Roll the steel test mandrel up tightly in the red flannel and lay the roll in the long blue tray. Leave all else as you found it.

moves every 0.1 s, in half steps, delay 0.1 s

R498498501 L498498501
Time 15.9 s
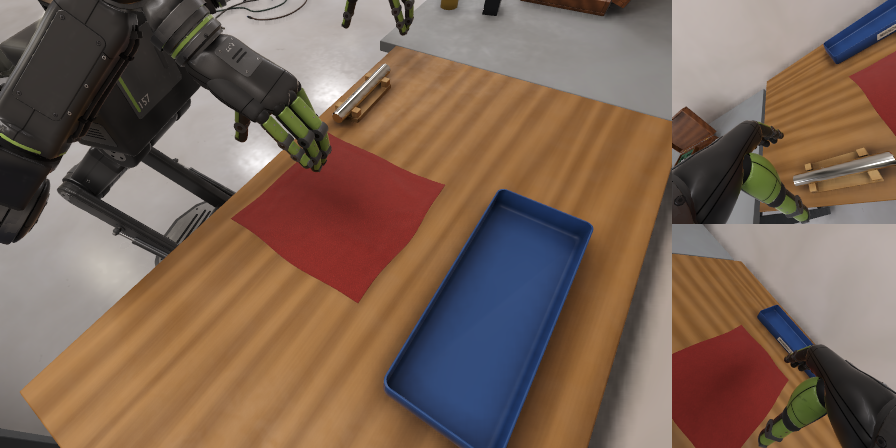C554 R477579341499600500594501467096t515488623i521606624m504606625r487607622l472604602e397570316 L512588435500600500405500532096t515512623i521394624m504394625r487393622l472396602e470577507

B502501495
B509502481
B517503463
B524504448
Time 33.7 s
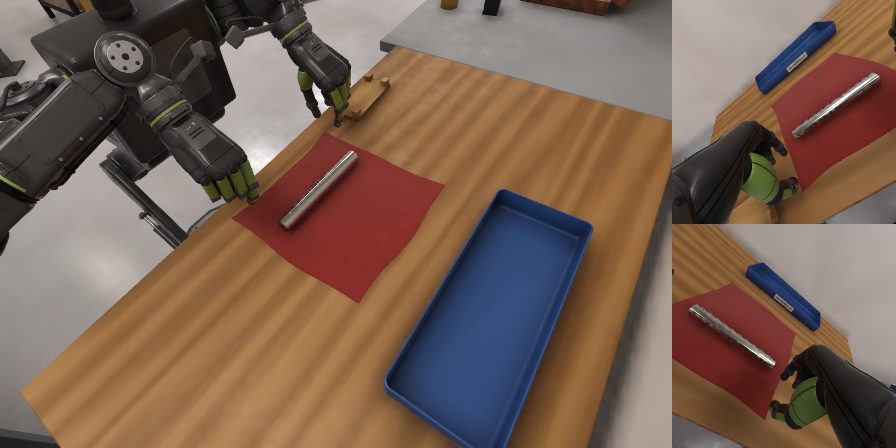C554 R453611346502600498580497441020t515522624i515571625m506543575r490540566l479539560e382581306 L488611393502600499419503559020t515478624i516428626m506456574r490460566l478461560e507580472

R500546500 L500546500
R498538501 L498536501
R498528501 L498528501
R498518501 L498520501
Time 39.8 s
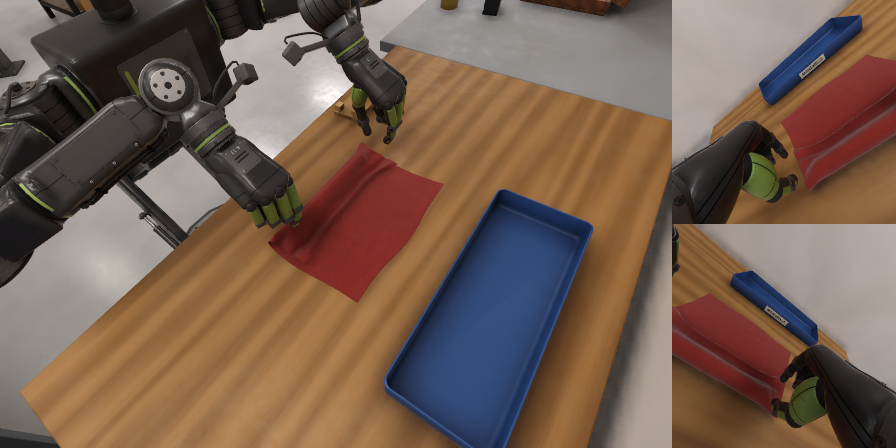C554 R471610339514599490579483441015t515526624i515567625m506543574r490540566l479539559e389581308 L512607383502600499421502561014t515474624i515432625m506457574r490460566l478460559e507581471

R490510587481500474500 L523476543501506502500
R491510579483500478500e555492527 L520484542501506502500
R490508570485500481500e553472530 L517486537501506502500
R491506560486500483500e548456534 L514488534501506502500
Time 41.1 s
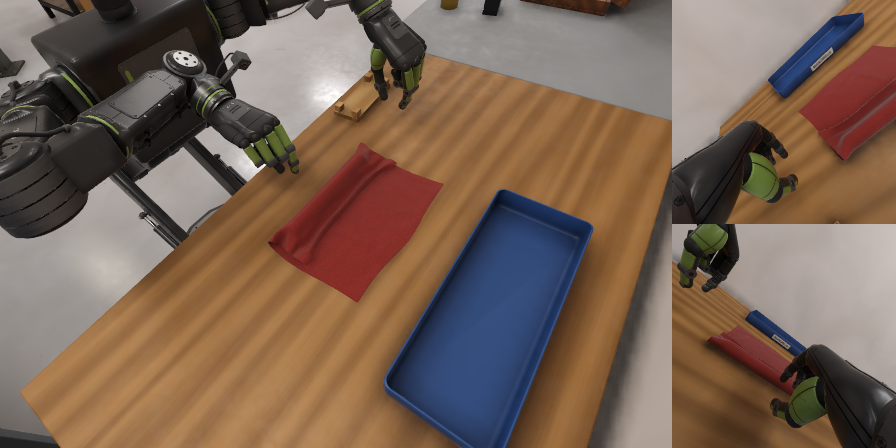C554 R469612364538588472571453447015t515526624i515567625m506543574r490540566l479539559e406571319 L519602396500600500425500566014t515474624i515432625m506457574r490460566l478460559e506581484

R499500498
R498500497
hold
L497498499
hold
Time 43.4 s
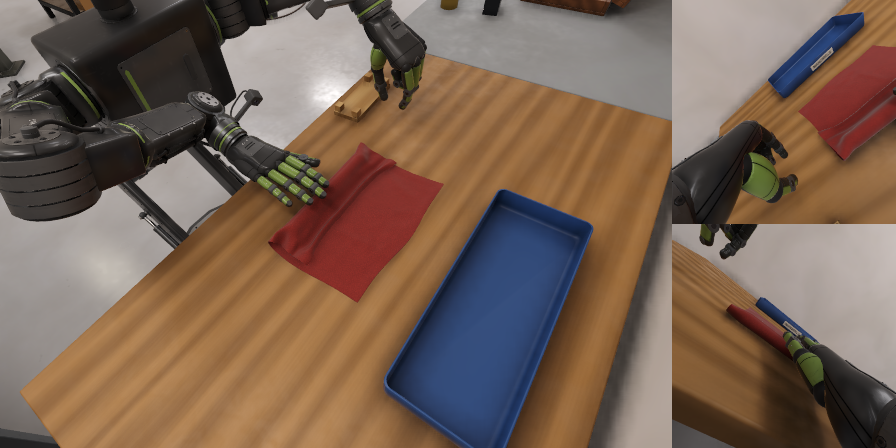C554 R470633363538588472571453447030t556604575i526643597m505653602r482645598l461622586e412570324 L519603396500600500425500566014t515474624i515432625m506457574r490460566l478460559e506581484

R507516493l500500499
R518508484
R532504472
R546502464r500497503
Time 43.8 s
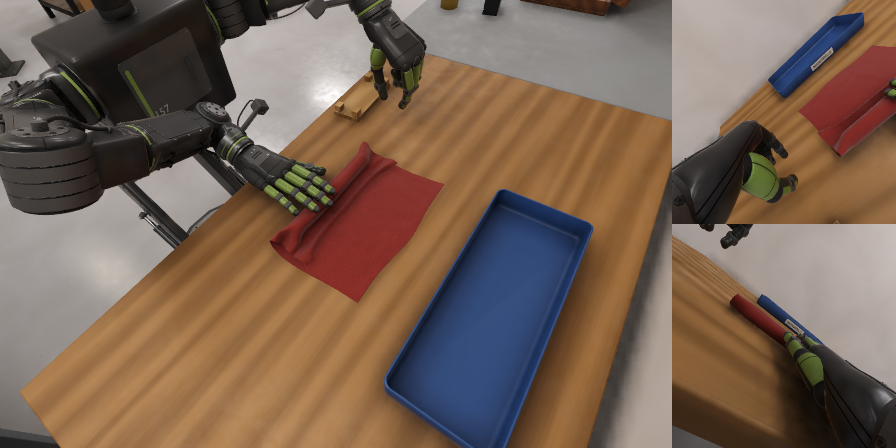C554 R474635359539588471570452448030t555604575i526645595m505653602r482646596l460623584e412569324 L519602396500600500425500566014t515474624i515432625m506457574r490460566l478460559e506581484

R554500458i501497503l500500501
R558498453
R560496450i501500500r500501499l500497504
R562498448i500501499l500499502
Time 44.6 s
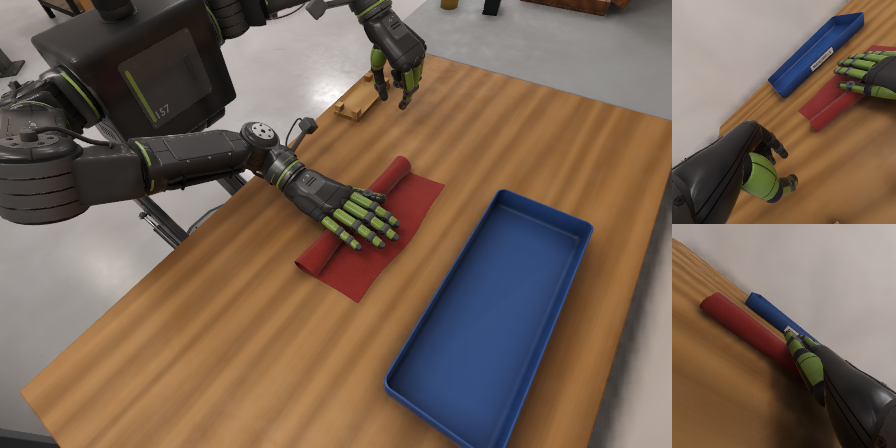C554 R500633340538588472570453447029t554605574i527643597m505653602r482645597l460623586e410570322 L519602396500600500425500566014t515474624i515432625m506457574r490460566l478460559e506581484

R543498467l499500500
R537500472l500499501
R528500477
R520500483t502500500l500501499
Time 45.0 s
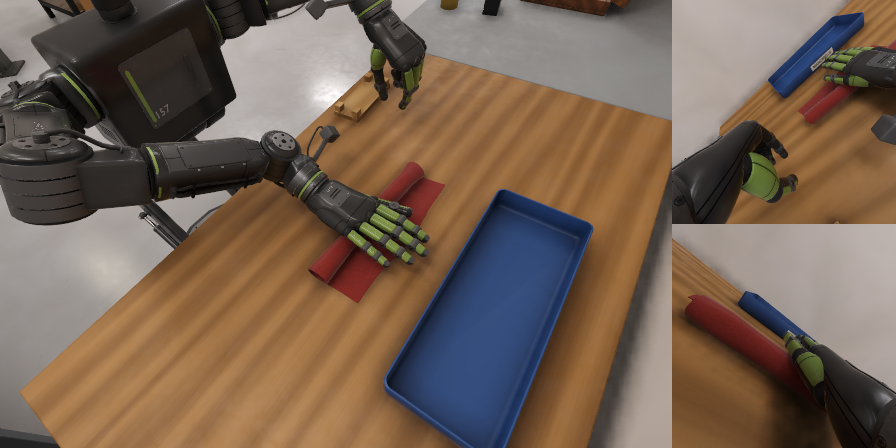C554 R509633334538588472571453447030t555603576i527643597m505653602r482645597l460621588e412572323 L519602396500600500425500566014t515474624i515432625m506457574r490460566l478460559e506581484

R511488491l500502497
R503472498
R484464512t501500499
R462468526t499501499l500499501
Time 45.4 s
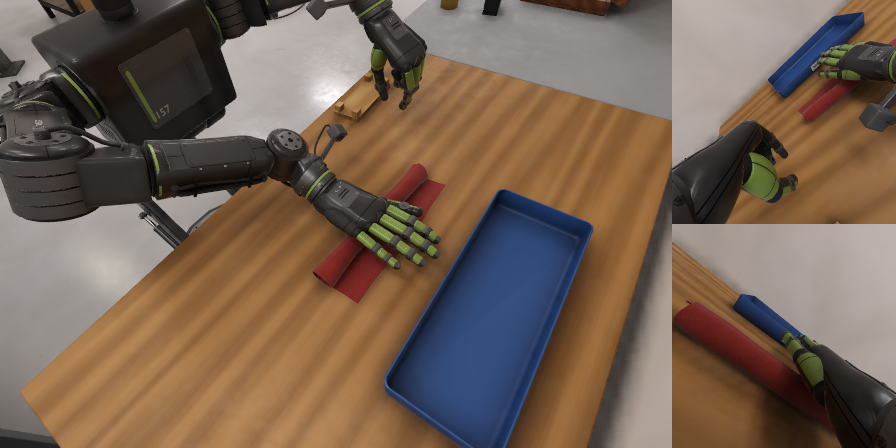C554 R509629333538588472571453447030t557603575i527643597m505653602r482645597l461621588e411570323 L519603396500600500425500566014t515474624i515432625m506457574r490460566l478460559e506581484

R447480536l500499501
R440494541l499502497e486480497
R444500538
R451502534l499504495
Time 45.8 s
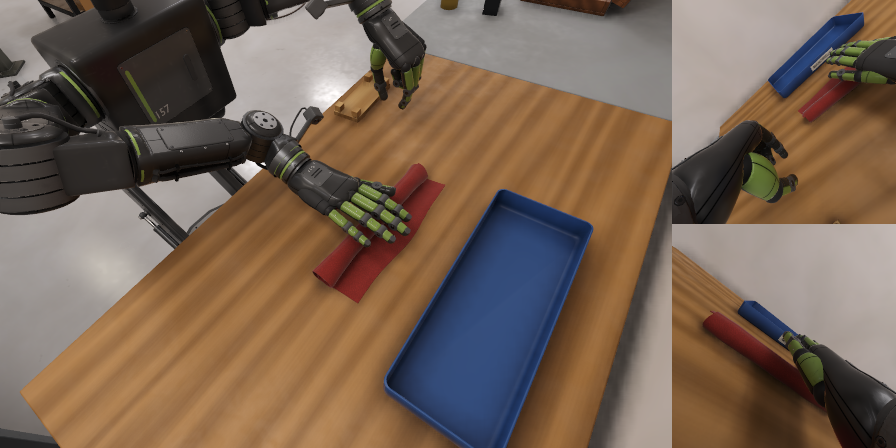C554 R498627342538588472570453447029t556604574i527643597m505653602r482645597l461620589e408565322 L519602396500600500425500566014t515474624i515432625m506457574r490460566l478460559e506581484

R459502529
R465500523
R476500515
hold
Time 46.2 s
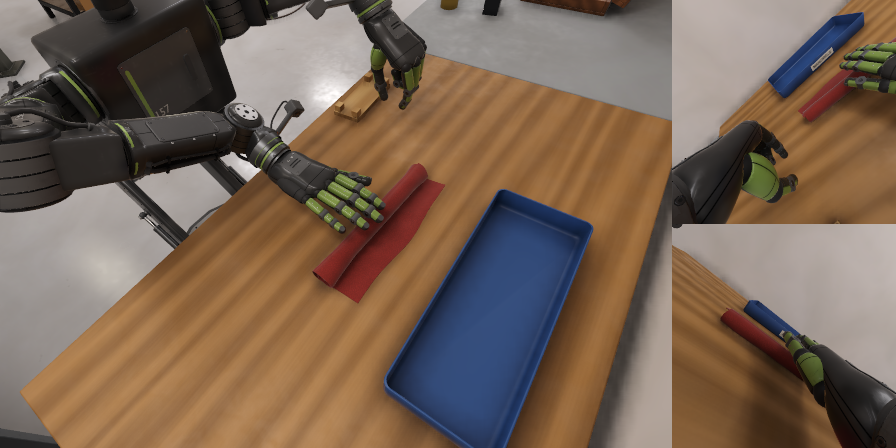C554 R491627347538588472570453447029t556604574i527643597m505653602r482645597l461620588e407564322 L519602396500600500425500566014t515474624i515432625m506457574r490460566l478460559e506581484

hold
hold
R493516497 L495502484497500499500
R489532498 L491508468492502498500
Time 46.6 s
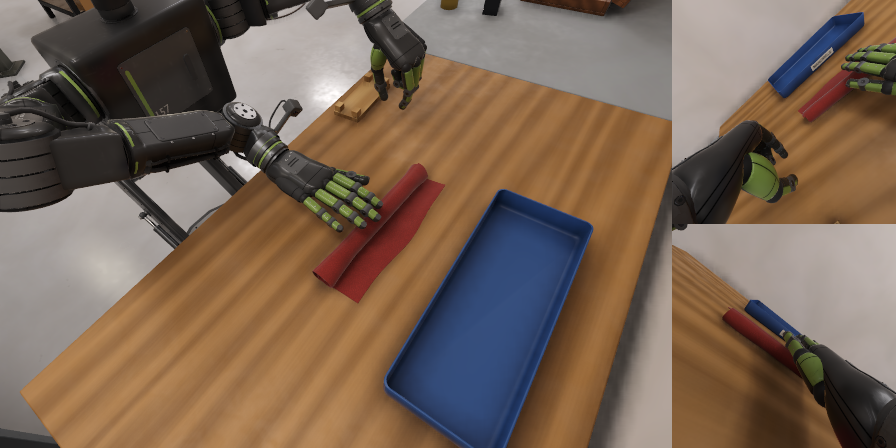C554 R490628347538588472571453447029t556604574i527643597m505653602r482645597l461620588e407565322 L519603395500600499425501566014t515474624i515432625m506457574r490460566l478460559e506581483

R491534496 L489514453488504496500
R498524497 L488516444485504495500e504510473
R509514492 L487518435484504494500e505510466
R519504485 L485520429482504495500e505516463
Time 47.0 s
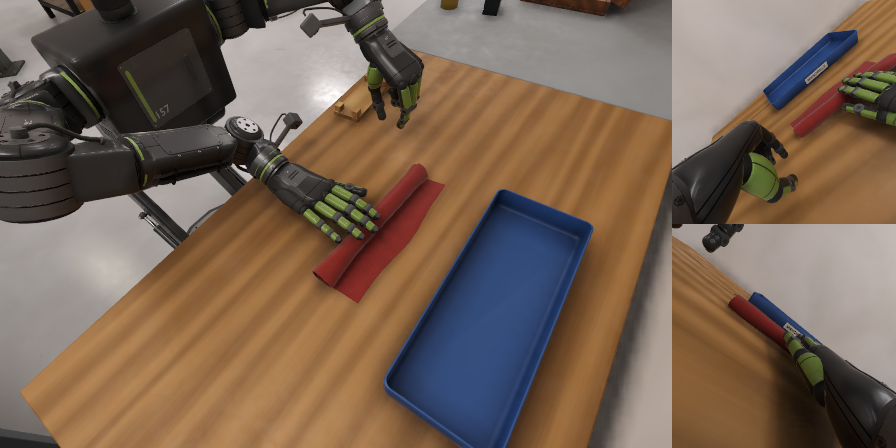C554 R491634346538588472570452447030t556604574i527644595m505653602r482645597l461620588e408569322 L517606382504599489427510568014t515474624i515432625m506457574r490460566l478460559e507584477

R528502477 L485522429482504495500
R538502471l500502497 L486520430481504493500
R546502464l500499500 L492520436482504495500
R549500462l500500499 L499520443486502497500
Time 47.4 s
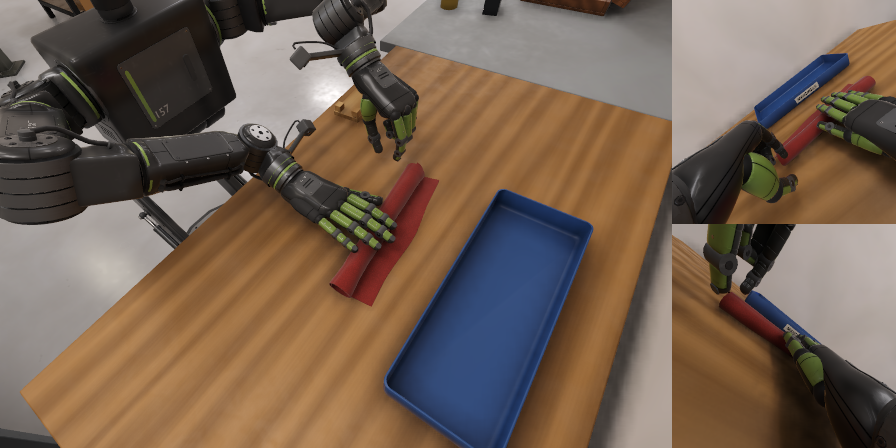C554 R499634340538588471570452448029t556604574i527643597m505653602r482645597l461622586e410570322 L515611367507597476430522568014t515474624i515432625m506457574r490460566l478460559e508589469

R546500464l500500499 L514520455491502497500
R541504467l499500498 L525520465
R534504471l498500498 L526516474
R527504476l498500497 L522512479
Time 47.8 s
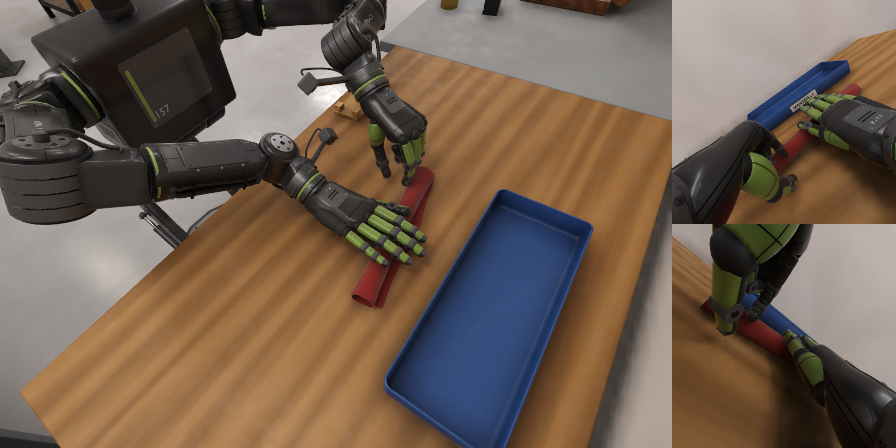C554 R508634333538588471571452448029t557604573i527643597m505653602r482645597l462622587e412572323 L519616359508596472431525568014t515474624i515433625m506457574r490460566l478460559e507592463

R520502480t498499502l498501496 L519508485
R517500482l498502495 L514512489
R510486486l500501499 L507514493
R501472497t498500502l500501501 Li499496501
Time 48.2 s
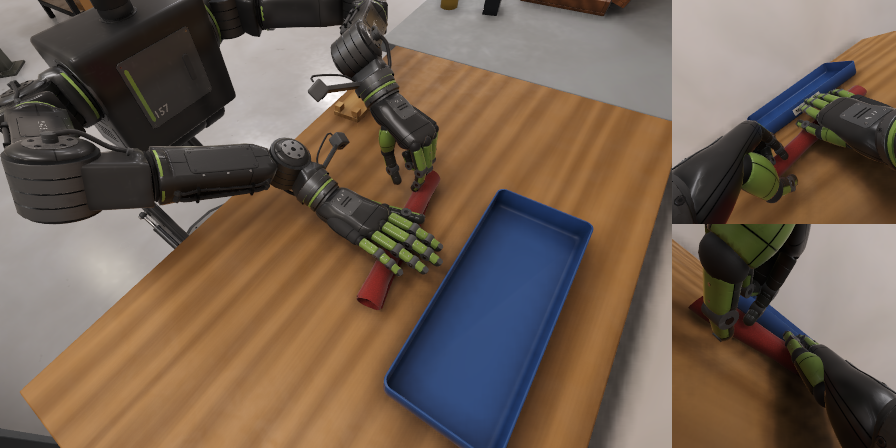C554 R512633330538588472571453448030t555604574i527643597m505653602r482645597l459624582e413572324 L522615356509595471431527568012t515474624i516436624m506457574r490460566l478460559e507593461

R485464510 L500516500
R467470523t500501500l501499502 Li499493502
R457480530t501500499 L498506501i499493502
R454492532e486480497
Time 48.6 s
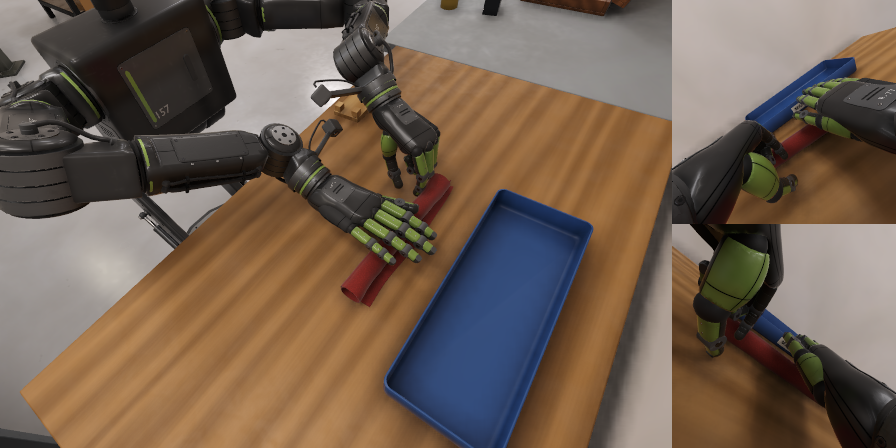C554 R506627334538588472571453447030t556604575i527643597m505653602r482645597l460623585e409568323 L523617356508596472431526568014t515474624i515433626m506457574r490460566l478460559e507593461

R459498529t497501499
R467504523t499501500
R481518515t501500500
R493532504 Li500498500
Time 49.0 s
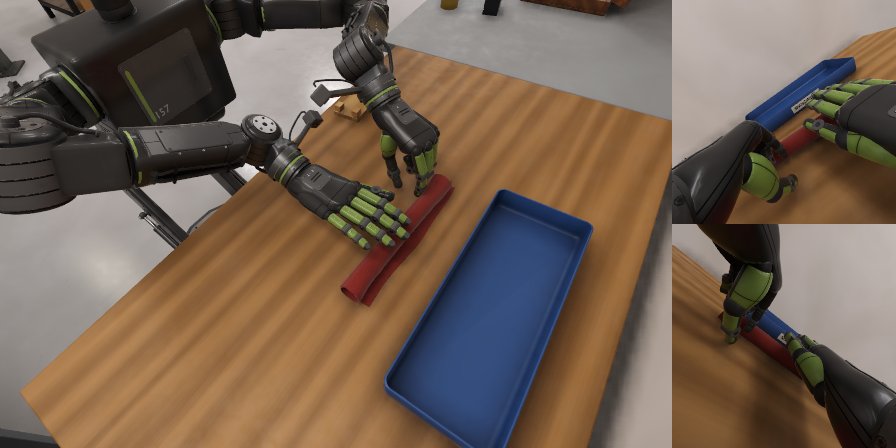C554 R500628339538588472570453447029t555604574i527643597m505653602r482645597l460623585e408566322 L523617356508596472431526568015t515474624i515431626m506457574r490460566l478460559e507593461

R498534501
R500526500t501500500 Li500499499
R507512493
R514504489
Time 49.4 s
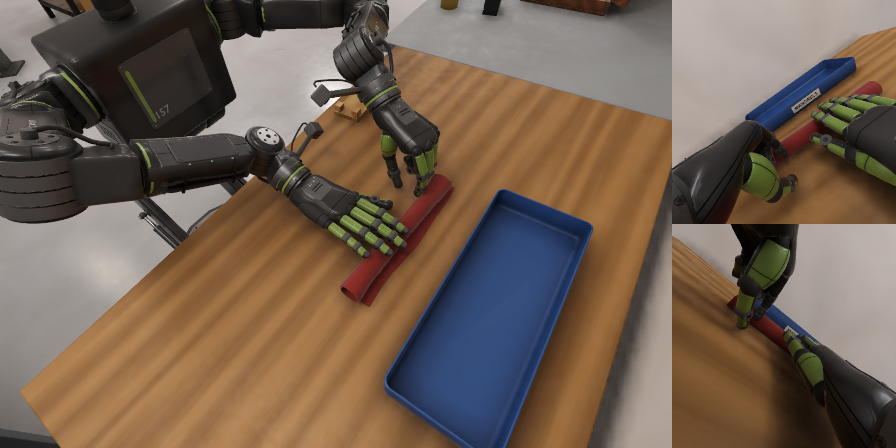C554 R500634338538588472571453447030t557603574i527644596m505653602r482645597l460623585e410570322 L523617356508596472431526568015t515474624i515431625m506457574r490460566l478460559e507593461

R519502485
R521500484t498501500 Li500501500
R517500486i499499501l500498502 Li500502500
R514498489 L498496501
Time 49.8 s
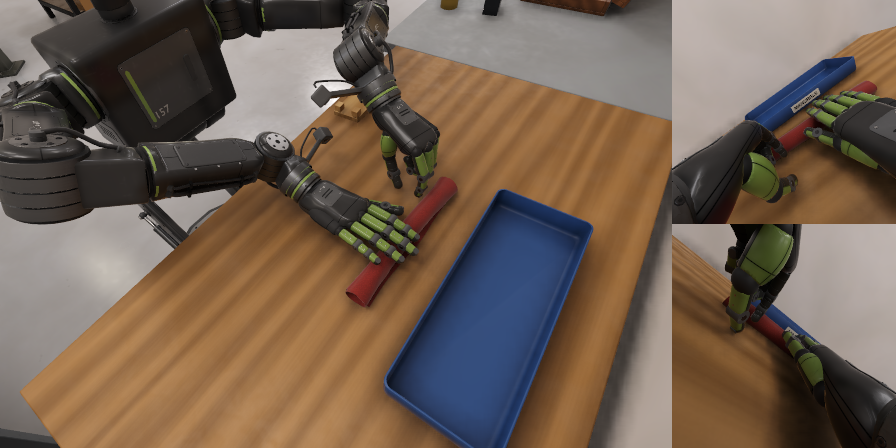C554 R505634335538588471570452447030t556604574i527643597m505653602r482645597l460625583e411571323 L523618356508596472431526568015t515474624i515431625m506457574r490460566l478460559e507593461

R507484493t501500500l500497503 L498486501
R501464497i500501500l500497503 L497476499e502484499
R498442494504498502500e493484500 L497466499e500478496
R500432488507496507500l500501500e476458499 L499460498501500502500
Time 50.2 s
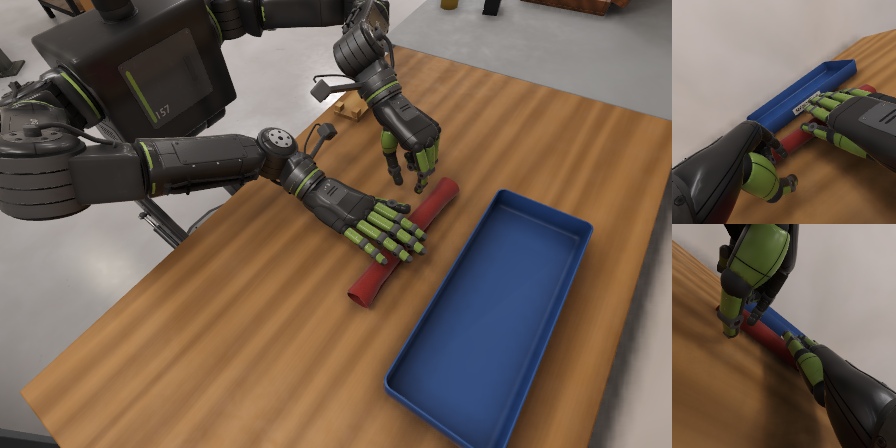C554 R506628334537589472571454447030t557604574i526644597m505653602r482645597l460621586e409568322 L523614356508596472431526568015t515474624i515432625m506457574r490460566l478460559e507590461

R502438473514492515500t499500500i501500499 L508460490505500504500
R504452462520490520500i501501498l500501499 L517464482510502508500
R507458455525490520500l500500499 L523474476512504511500
R508460457525490520500i500501498 L524488475512504511500
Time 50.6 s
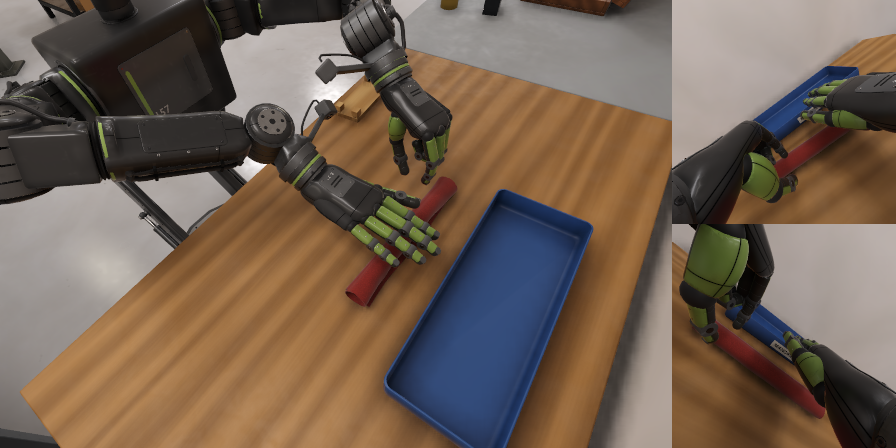C554 R507617327526596487580471447029t556604574i527642599m505653602r482645597l460622587e403560322 L526607353502598478431517570015t515474624i515432625m506457574r490460566l478460559e506585454

R508462461522488519500l500499501 L523492476511504510500
R507464467521488518500 L520492480511504510500
R505470471517490515500l500502497 L517492482510502508500
R503476475514492515500 L514492484509502506500
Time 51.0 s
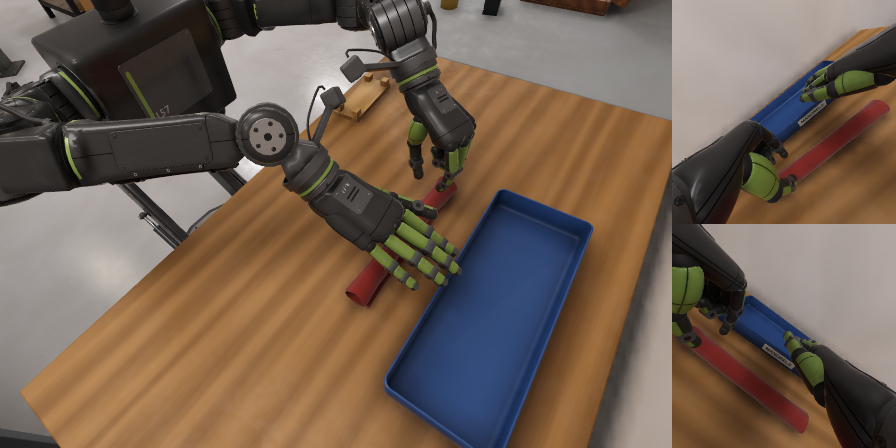C554 R509610319514599504586490450029t556604574i527641600m505653602r482645597l461619590e404562322 L530606348493599486432506573015t515474624i515432625m506457574r490460566l478460559e503583445

R503478479512494511500 L513494487506502506500
R502482485510496508500 L511494491505502504500
R500490493505498504500
R497496499501498502500 L500496500
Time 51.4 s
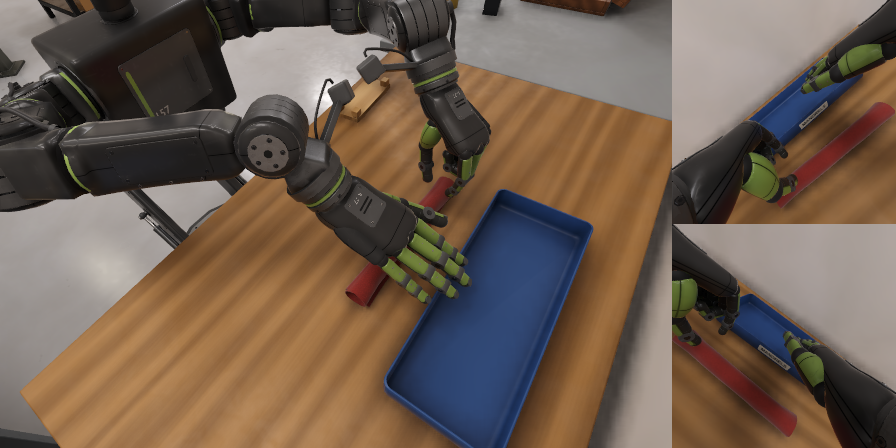C554 R509607316507599512588500453029t556604574i527641600m505653602r482645597l461620588e407564323 L532605346490599491433500574015t515474624i515432625m506457574r490460566l478460559e501581439

L498498501500500500500
L498498501
hold
Ri500499500
Rt510493505i498495505m499492508r500498502
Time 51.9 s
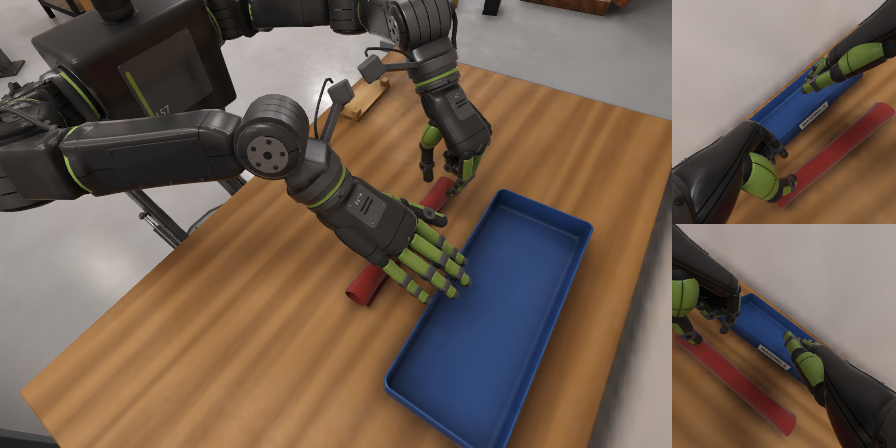C554 R509607316506599512588500453029t556604574i527641600m505653602r482645597l461621588e407564323 L533605346490599491433500575015t515474624i515432625m506457574r490460566l478460559e500581438

Rt522468521i494485513m499453524r501480515l500494505
Rt514437539i491475517m500408508r504428519l505460517
Rt480414546i491473516m502403470r507401486l515427499
Rt442412531m502438450r506421456l516428468
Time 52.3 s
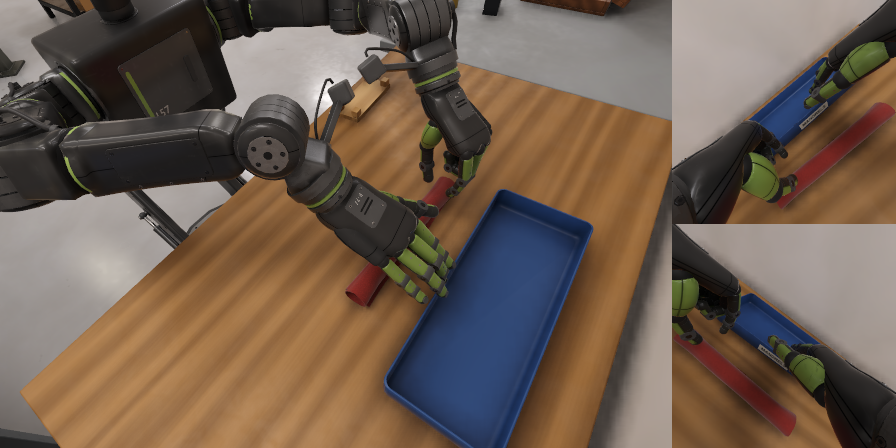C554 R509607316506599512588500453023t576563602i519618618m504583622r485599619l464598604e407564323 L532605346490599491433500574015t515474624i515432625m506457574r490460566l478460559e500581438

Rt445442513m502479462r504464450l507458455
Rt465469499l505489472
Rt487489497m500499496l504500490
Rl502501496
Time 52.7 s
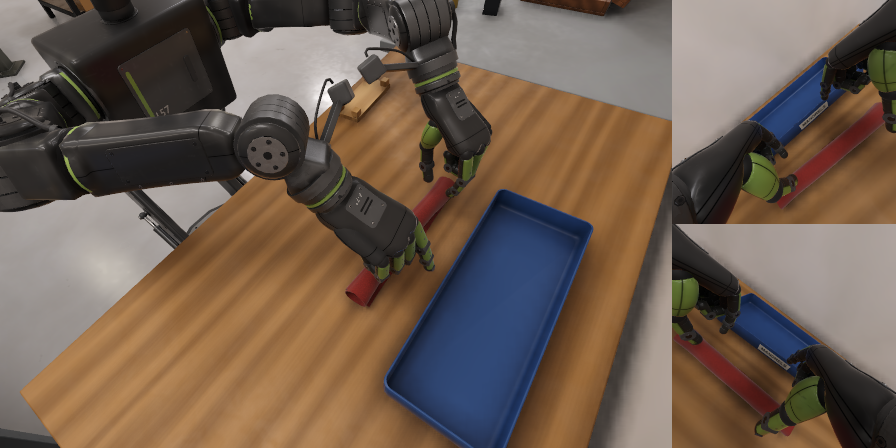C554 R509607316506599512588500453069t518491624i515606623m506544575r490540567l477538563e407564323 L532605346490599491433500574015t515474624i515432625m506457574r490460566l478460559e500581438

Rl502501497
hold
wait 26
R497500502t500509501i500484502 L495500503t500510500i500490500
R493504504500502500500t500511501i500482502 L493504504t500515500i500485500
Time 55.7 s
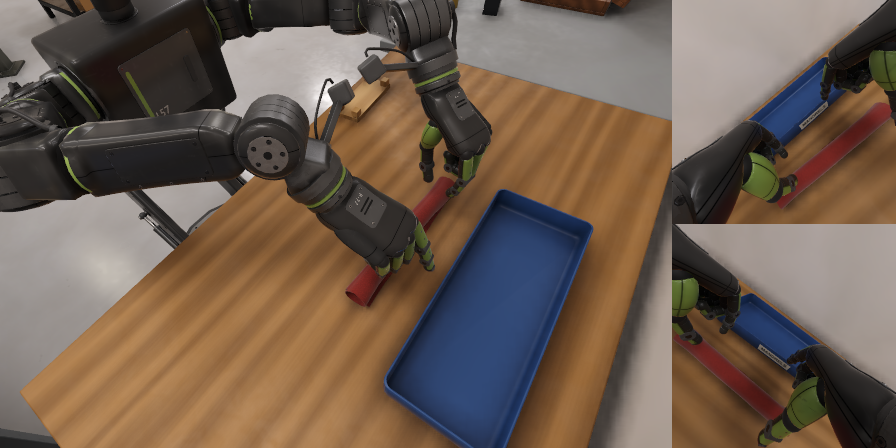C554 R509607316506599512588500453071t516488623i515606624m506543574r490540566l479539560e407564323 L532605346490599491433500574015t515474624i515432625m506457574r490460566l478460559e501581439

R492506505t500515501i500484501 L494506506
R492506505t499512500i500490500 L494506506
R493506504t500512500i500495500 L494506506500502500500
R494506506t500506500i500496500 L493508504
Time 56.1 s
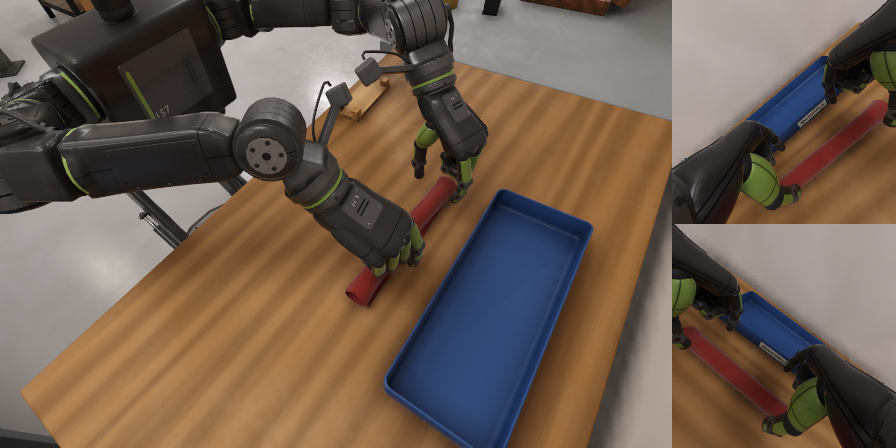C554 R508609317507599512588500452045t515505624i515585625m506543574r490540566l479539560e406564322 L531607347490599491433500575036t515488624i515418625m506457574r490460566l478460559e501582440

R493506507t500502500 L493506504
R493508507500502500500t500505500i500493500m500500499r500500498l500500499 L493508504
R495520503t500501500i500498500m501500500r500500499 L495522503e503510505
R498536501t500506500i500494500m500500499r500500499l500500499 L499536503e504514507
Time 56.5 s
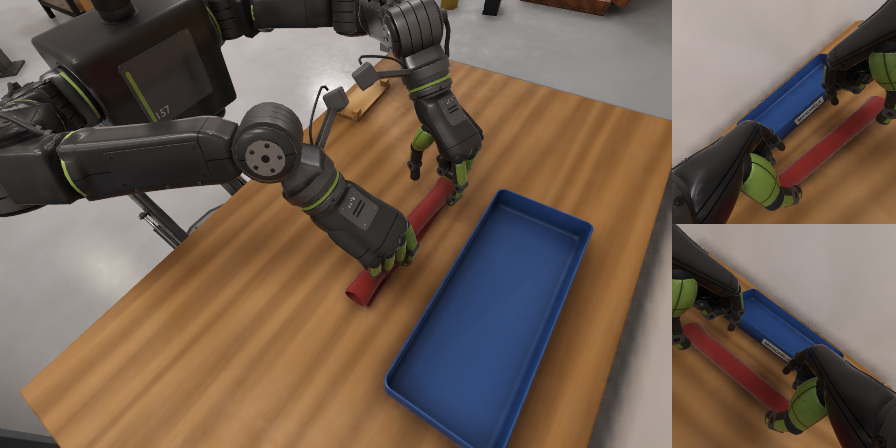C554 R507611318507599512588500452036t515511624i515580625m506543574r490540566l479539560e405564321 L530609347490599491434500575037t515489624i515417625m506457574r490460566l478460559e502584442

R498542501t500499500i500503500m500500501r500500501l500500501 L499540503
R500538500l500500501 L498538501
R498528501 L496530500
R497518502 L498518501
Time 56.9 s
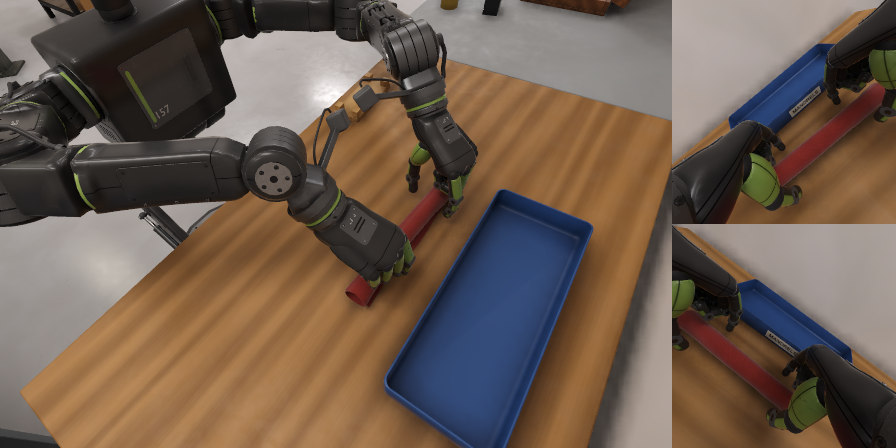C554 R507620318506599512588500452036t515511624i515582625m506543574r490540566l478539560e405568320 L530618347490599491434500575037t515489624i515417625m506457574r490460566l478460559e503588443

R497508502 L499506503
hold
L498498501
hold
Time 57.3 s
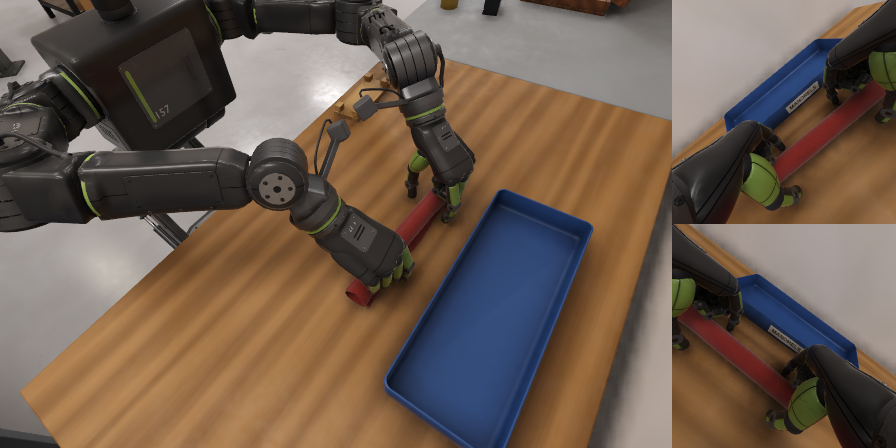C554 R507622318506599512588500452037t515511624i515582625m506543575r490540566l478539560e405568319 L531620347490599491434500575037t515489624i515417625m506457574r490460566l478460559e503588443

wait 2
Rt500505500i500495500 Lt500494500i500505500
hold
Rt500505500i500495500 Li500505500
Rt500504500i500495500 Lt500496500i500505500
Rt500504500i500495500 Lt500496500i500505500
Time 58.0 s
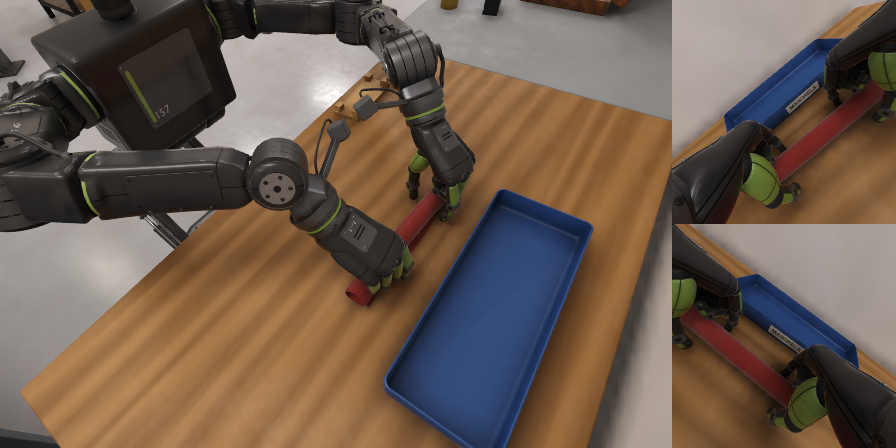C554 R507622318507599512588500452030t515515624i515577625m506543575r490540566l478539560e405568319 L530620347490599491434500575030t515485624i515422625m506457574r490460566l478460559e503588443

Ri500495500 Li500505500
Rt500504500i500495500 Lt500496500i500505500
Rt500504500i500495500 Lt500496500i500504500
Rt500504500i500495500 Lt500495500i500505500
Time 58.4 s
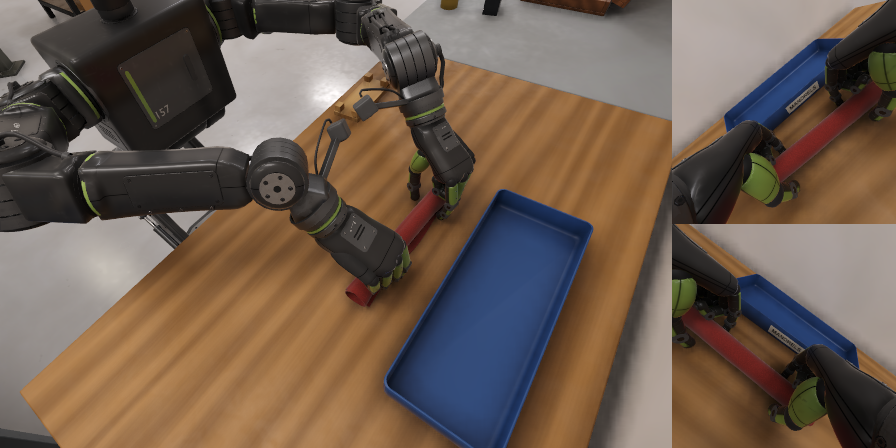C554 R507622318507599512588500452023t516520625i515571626m506543575r490540566l478539560e405568319 L530620347490599491434500575024t515482624i515428625m506457574r490460566l478460559e503588443

Rt500505500i500495500 Lt500495500i500505500
Rt499505500i499495500 Lt500495500i500505500
Rt500505500i500495500 Lt500495500i500505500
Rt500505500i500494500 Lt500495500i500505500
